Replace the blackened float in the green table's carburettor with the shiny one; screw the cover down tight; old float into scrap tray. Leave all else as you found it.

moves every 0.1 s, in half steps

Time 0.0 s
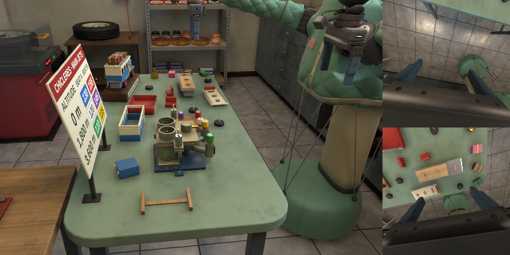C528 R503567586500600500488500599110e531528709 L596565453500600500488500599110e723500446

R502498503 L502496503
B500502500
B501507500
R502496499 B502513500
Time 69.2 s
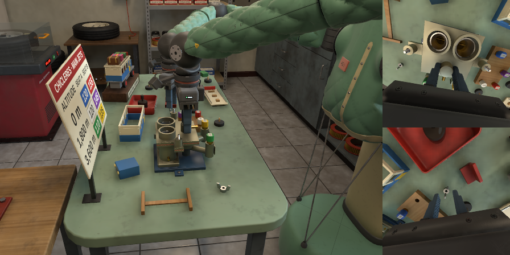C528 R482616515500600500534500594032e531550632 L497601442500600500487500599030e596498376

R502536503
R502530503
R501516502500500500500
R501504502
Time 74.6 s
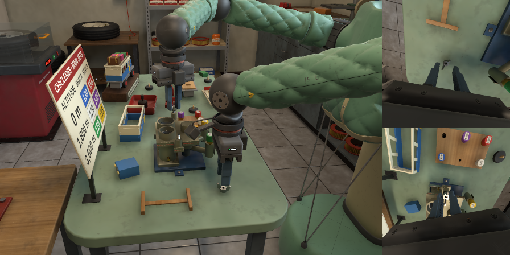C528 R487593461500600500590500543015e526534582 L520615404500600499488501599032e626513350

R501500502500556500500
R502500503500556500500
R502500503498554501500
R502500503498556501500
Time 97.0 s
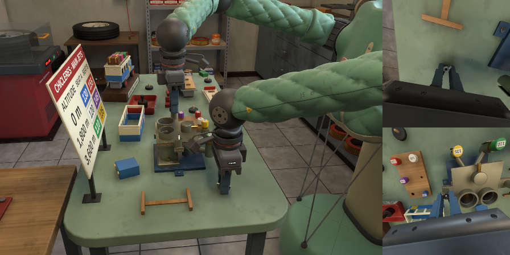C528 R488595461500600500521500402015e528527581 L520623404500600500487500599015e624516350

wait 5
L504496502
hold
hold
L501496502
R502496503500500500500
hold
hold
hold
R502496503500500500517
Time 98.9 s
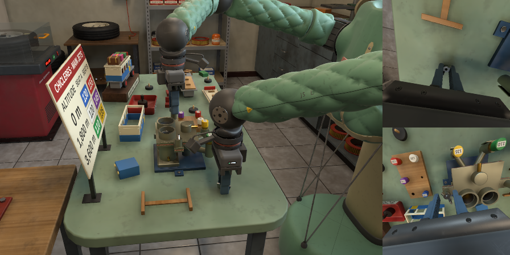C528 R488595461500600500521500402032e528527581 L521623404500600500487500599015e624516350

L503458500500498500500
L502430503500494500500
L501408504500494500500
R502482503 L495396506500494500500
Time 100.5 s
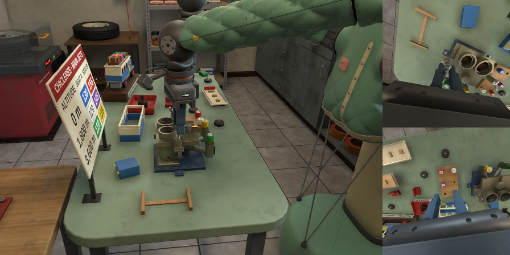C528 R500574494500600500522500403032e535515616 L493591421500600501470499595015e604499369

hold
hold
R501498502
hold
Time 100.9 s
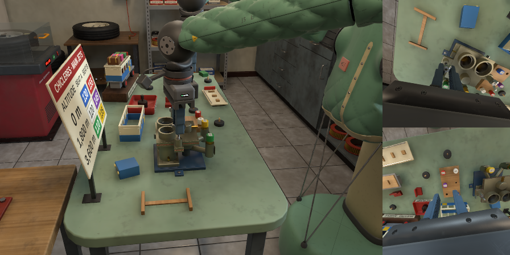C528 R500574495500600500522500402032e535515617 L492591422500600501470499595015e604499370

L504498502
L505504504
L504504502497518500500
L503502500497542500500
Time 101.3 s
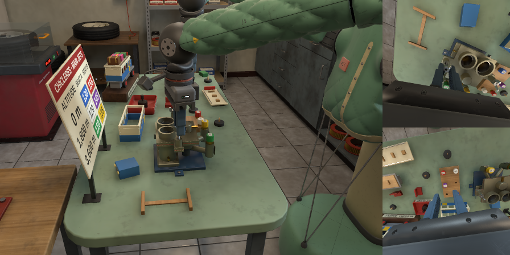C528 R500574495500600500522500403032e535515617 L493592422500600500474500597015e603499370

L503500500500554500500
L503500500500554500500
L501500502500556500500
L501502502500554500500
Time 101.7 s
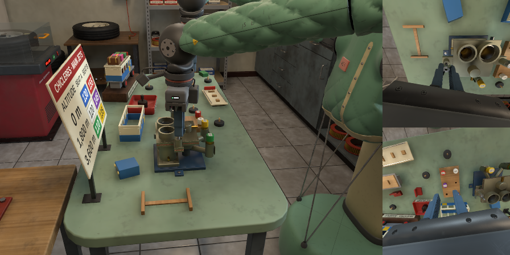C528 R500574495500600500522500403032e535515617 L493593421500600500516500599015e603503367

L501504502500554500500e483532493
L501504502500556500500
L501506502500556500500
L501508502500556500500
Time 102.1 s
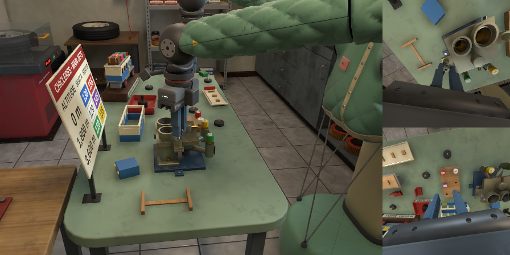C528 R500574495500600500522500403032e535515617 L493593421500600500554500584015e603507365

L504510502500554500500
L503510500499556498500
L503510500499558498500
L504510499499562498500e483530497
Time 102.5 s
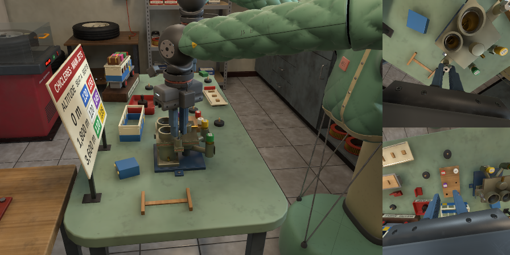C528 R500574495500600500522500403032e535515617 L493594421499600500584501554015e603510364

L503504500500574500500e484534494
L503498500500586500500
L503498500500594500500
L503498500500594500500
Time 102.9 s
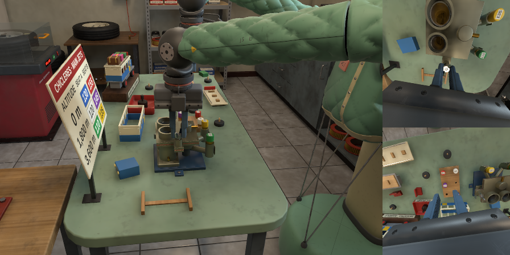C528 R500574495500600500522500403032e535515617 L493595421500600500600501495015e603515361

L503498500500566500500
L503498500500530500500
hold
hold
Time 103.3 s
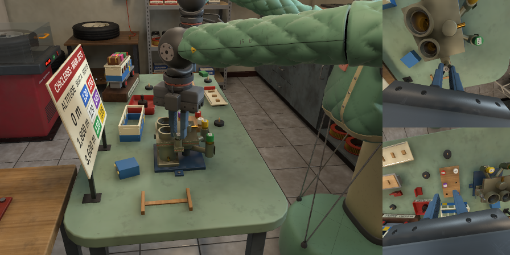C528 R500574495500600500522500403032e535515617 L493595421500600501594501465015e603516361

L503498500500498500517
L504496502e485496513
Re497504490 L510488500e490484514
L514480500e496480512
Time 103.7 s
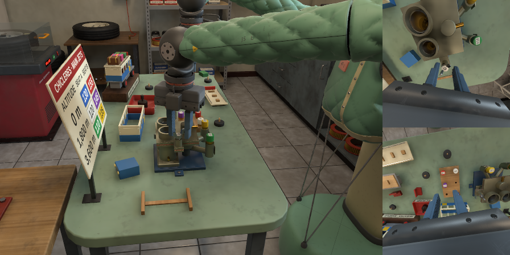C528 R500574495500600500522500403032e535514617 L494594421500600501594500465032e604514361

L518482512500494500500
L521492522500490500500
L523498523499488498500
L525498511499488498500
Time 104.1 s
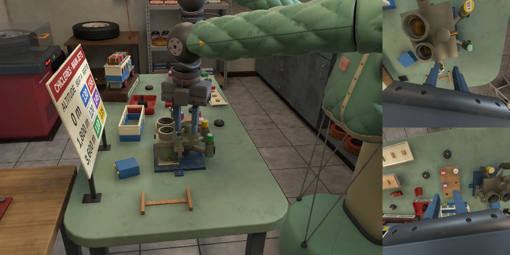C528 R500574495500600500522500403032e535514617 L498593424500600500596500472032e605511362

L524496500500488500500
L522496489500486500500
L518496480500486500500
L510496476500488500500
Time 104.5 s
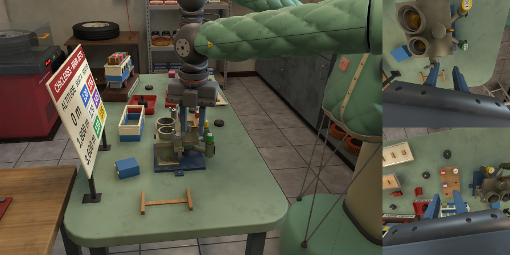C528 R500574495500600500522500403032e535514617 L501593422500600501598500481032e609511359

L499496474500488500500
L490498473498488501500
L483498480498488501500
L480496492500486500500
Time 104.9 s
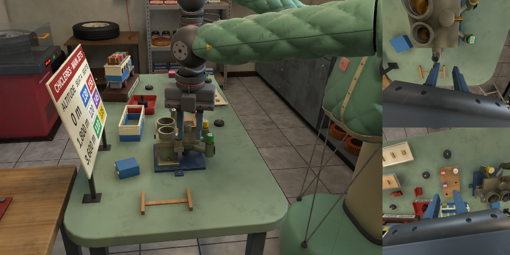C528 R500574495500600500522500403032e535514617 L499593416500600500599501490031e610511359

L479496505500486500500
L479496515498488501500
L483496524498488501500
L489496533500488500500
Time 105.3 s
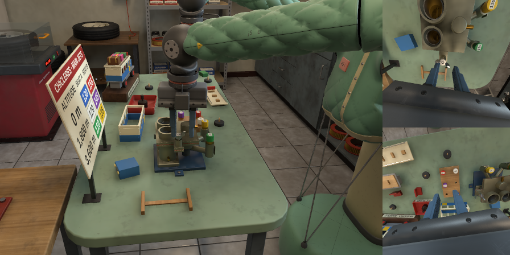C528 R500574495500600500522500403032e535514617 L495593419500600500600500500032e606509362

L499496537500488500500
L508498539500488500500e474504516
L518496532500488500500
L522498521500488500500
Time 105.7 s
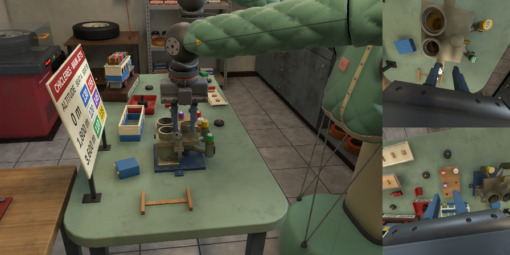C528 R500574495500600500522500403032e535514617 L496593426500600500600500509033e604508364

L526496509501488502500
L528498497500488500500
L524496485500488500500
L518496480500488500500
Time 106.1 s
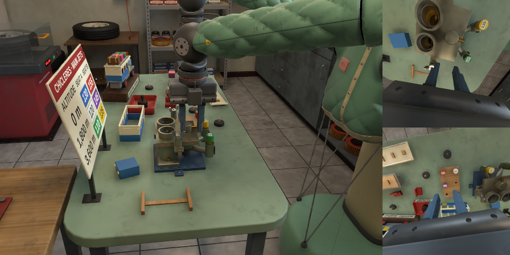C528 R500574495500600500522500403032e535514617 L500593425499600500599501517032e607507362

L510496473500486500500
L502496472499486498500
L491496477499488498500
L484498484500488500500
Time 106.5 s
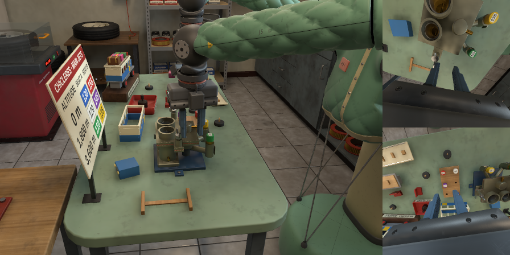C528 R500574495500600500522500403032e535514617 L501593420500600500597500526032e610508361

L479498495500488500500
L476496505498488501500
L476496517498488501500
L480496527500486500500
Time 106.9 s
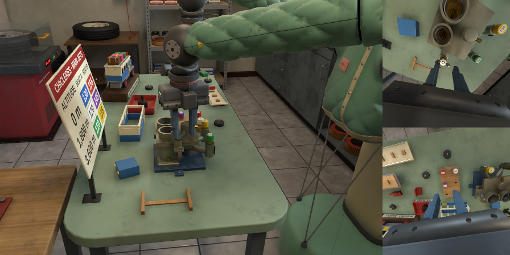C528 R500574495500600500522500403032e535514617 L495593420500600500593500536032e606507363

L487496534500488500500
L495496538501488502500
L506496535501488502500
L515496528500488500500
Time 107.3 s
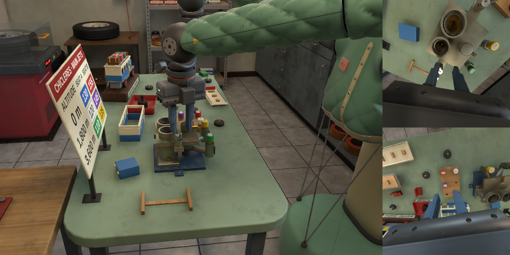C528 R500574495500600500522500403032e535514617 L494593427500600500589500545033e602504367

L522496517500488500500
L526498506500488500500
L528496495500488500500
L527496486500488500500
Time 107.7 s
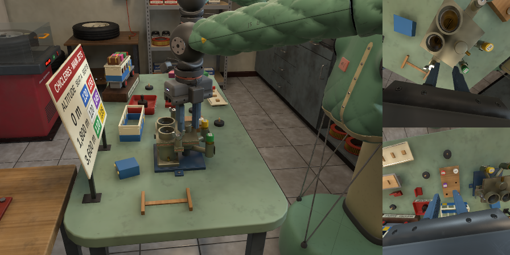C528 R500574495500600500522500403032e535514617 L499593427500600500585500553032e605503366

L519496479500488500500e505516487
L511498475500488500500
L501498474500486500500
L492498479499486498500
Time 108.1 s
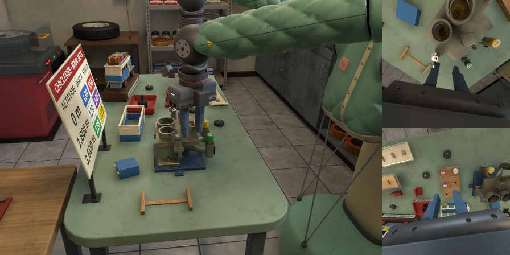C528 R500574495500600500522500403032e535514617 L500593422500600500580500560031e609505363

L484496487499488498500
L478496496498488501500
L473496507498488501500
L473496517500488500500
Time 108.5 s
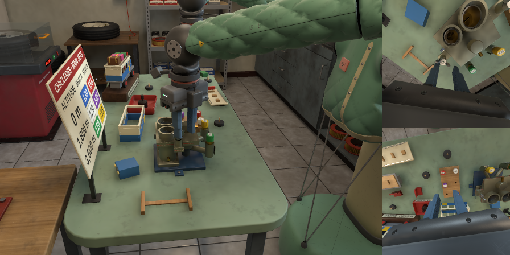C528 R500574495500600500522500403032e535514617 L496593421500600500575500566032e606504365

L476496525500488500500
L483496534498488501500e461514521
L493496535498488501500
L505498528500488500500
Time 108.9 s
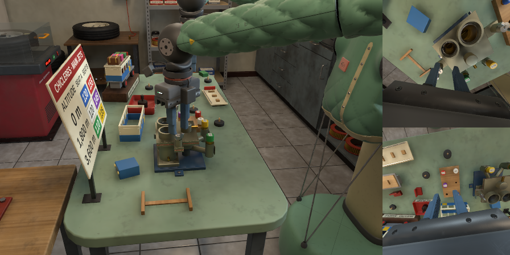C528 R500574495500600500522500403032e535514617 L492593427500600499567500574033e601504369

L515494521501488502500
L524496517501488502500
L529496506500488500500
L529496496500488500500
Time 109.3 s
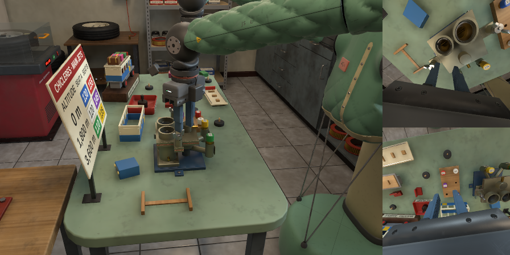C528 R500574495500600500522500403032e535514617 L496593429499600499560501580032e602502368

L527496486502488499500
L522496479502486499500
L513498476500486500500
L501498477499488498500
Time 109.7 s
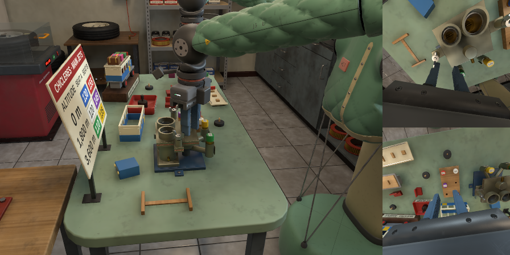C528 R500574495500600500522500403032e535514617 L500593425499600500552500585031e607502365

L490496483499488498500
L481496487500488500500
L472496495498488501500
L470498502498488501500
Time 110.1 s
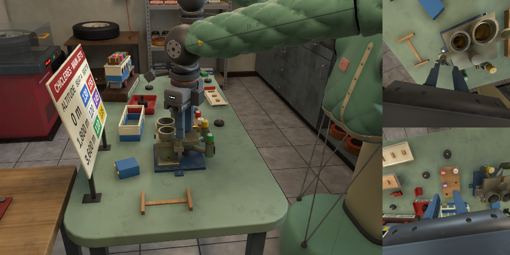C528 R500574495500600500522500403032e535514617 L495593422500600500545500589032e605502367

L478502501
L489506495
L497506495
L502502499
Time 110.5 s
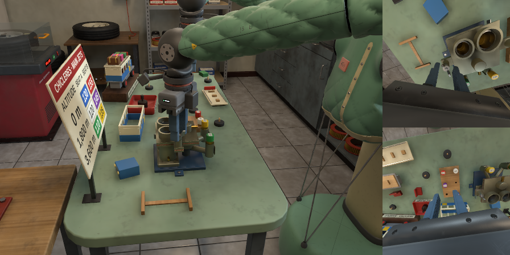C528 R500574495500600500522500403032e535514617 L493595421500600500543500590032e603503368

hold
hold
hold
hold
L500498503
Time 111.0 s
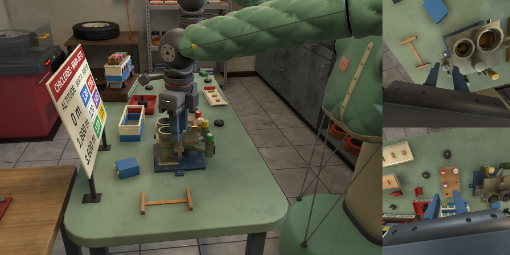C528 R500574495500600500522500403032e535514617 L493595421500600500543500590032e603503368

L500500503500500500468
hold
hold
hold
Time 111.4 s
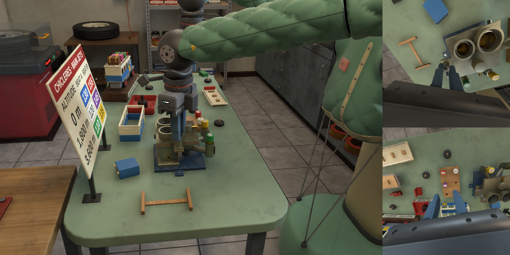C528 R500574495500600500522500403032e535514617 L492596421500600500543500590015e602503368

L502496503500506500500
L502496503500542500500
L502496503500580500500
L502496503500600500500e484540487
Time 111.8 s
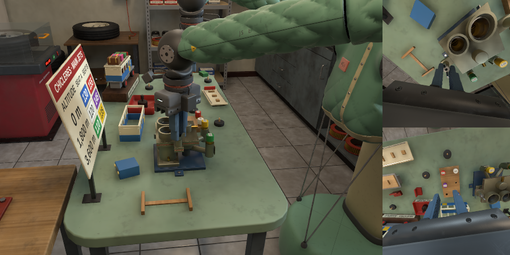C528 R500574495500600500522500403032e535514617 L492596421500600500575500567015e602505367

L502496503500602500500
L502496503500594500500
L502496503500586500500
L502496503500568500500
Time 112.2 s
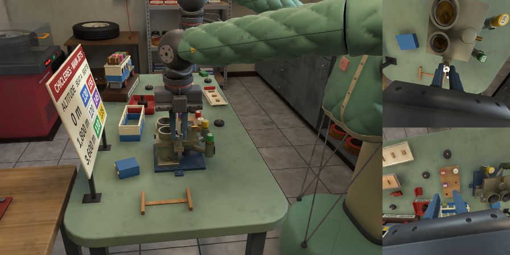C528 R500574495500600500522500403032e535514617 L493596421500600500600500506015e602511363

L502496503500556500500
L502496503500544500500e484524499
L501496502500538500500
L501496502500536500500
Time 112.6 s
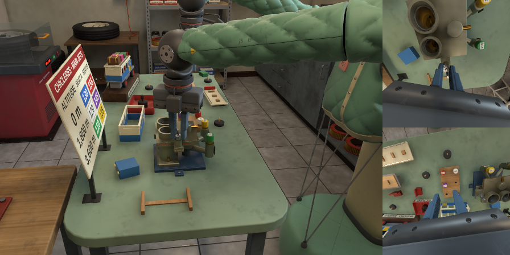C528 R500574495500600500522500403032e535514617 L493596421500600500596500473015e602514362

L501496502500538500500
L501496502500538500500e485500510
L500496503500536500500e486486518
L501496504500536500500
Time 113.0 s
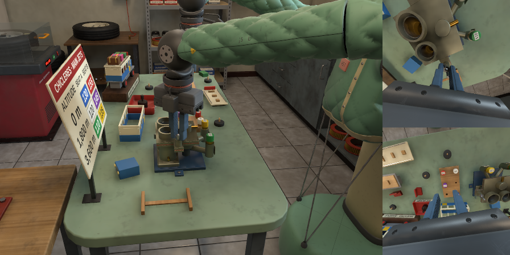C528 R500574495500600500522500403032e535514617 L493596421500600500585500448015e602513363

L500496503500538500500
L501496502501538502500
L501496502501536502500
L501496502500528500500
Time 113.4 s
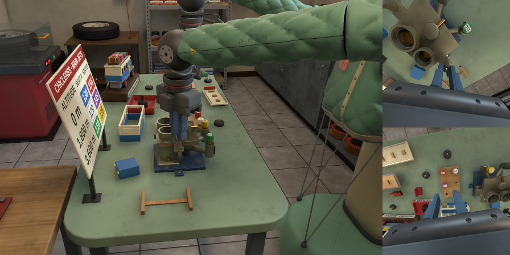C528 R500574495500600500522500403032e535514617 L493596421500600500569500427015e602514362

L501496504498520501500
L501496504500514503500
L501496504501514502500
L501496502500514500500
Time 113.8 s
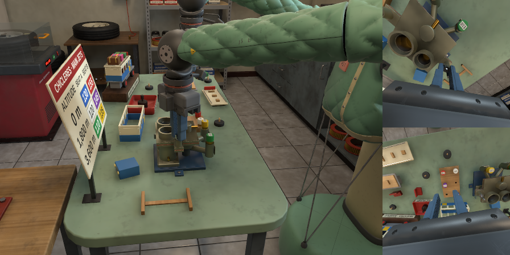C528 R500574495500600500522500403032e535514617 L493596421500600500562500422015e602514362

L501496502500514500500
L500496503501514502500
L501496504501514502500
L501496502500498500500
